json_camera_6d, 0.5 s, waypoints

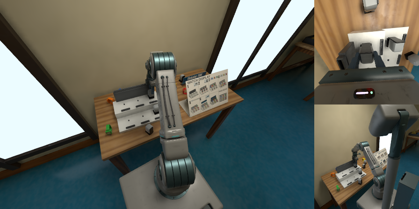R -46 -112 949, -3 68 73, 37 69 -63, 41. Base. Camera 786, 0 -67 -74
{"arm": {"position": [-0.046, -0.112, 0.949], "rotation": [0.929, -0.247, 0.275, 0.368, 0.687, -0.627], "gripper": 0.041}, "base": [0.000, 0.000, 0.000]}

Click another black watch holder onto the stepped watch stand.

{"arm": {"position": [-0.046, -0.107, 0.954], "rotation": [0.929, -0.248, 0.273, 0.368, 0.684, -0.630], "gripper": 0.030}, "base": [0.000, 0.000, 0.000]}
